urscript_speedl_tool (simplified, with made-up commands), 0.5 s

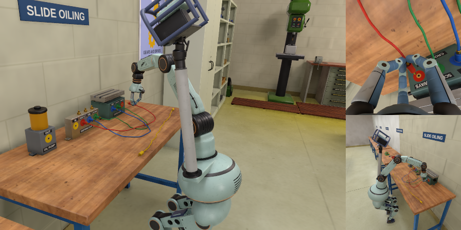R -243 485 1659, -11 99 3, -98 -10 -15, 0, tips 0 -2 146, 12 8 146, -7 2 143. Base. Camera 575, 2 32 95, 100 -5 0

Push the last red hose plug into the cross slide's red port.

speedl(in_tool([-0.007, 0.018, 0.015, 0.02, 0.01, -0.01]), a=5)
rq_move(255)
set_thumb([0.000, 0.000, 0.000])
set_index([0.000, 0.000, 0.000])
set_middle([0.000, 0.000, 0.000])
set_base([0.000, 0.000, 0.000])
